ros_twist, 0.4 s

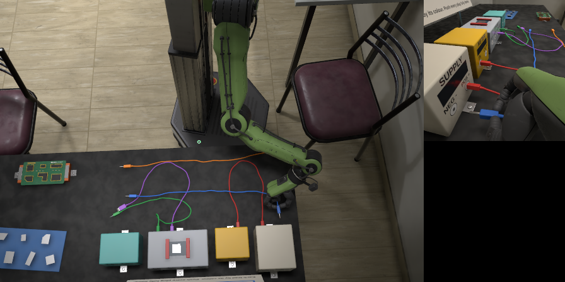R 317 -584 39, 15 -52 -84, -98 -18 -6, 1, tips 16 35 106, 18 56 108, 6 46 62, -10 44 56. Base. Camera 179 -936 1471, -9 36 -93, 98 19 -2

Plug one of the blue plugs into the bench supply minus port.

twist: {linear: {x: 0.001, y: -0.008, z: -0.008}, angular: {x: 0.01, y: -0.01, z: 0.00}}
gripper: {position: 0.000}
thumb: {thumb_x: -0.001, thumb_y: -0.004, thumb_z: 0.003}
index: {index_x: -0.001, index_y: 0.004, index_z: 0.003}
middle: {middle_x: 0.000, middle_y: 0.000, middle_z: 0.000}
ring: {ring_x: 0.000, ring_y: 0.000, ring_z: -0.003}
cmd_vel: {linear: {x: 0.000, y: 0.000}, angular: {z: 0.000}}
